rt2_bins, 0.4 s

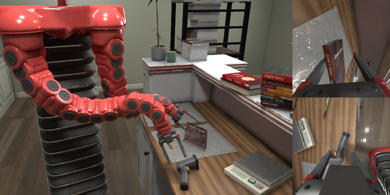R 411 368 120, 25 30 -92, -31 -88 -37, 64. L 112 691 64, 54 64 -55, 36 41 84, 80. Camera 1202 -182 778, -83 42 -36, 45 89 0

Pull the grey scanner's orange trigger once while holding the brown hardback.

0 128 128 128 128 128 128 50 114 112 120 107 145 126 0
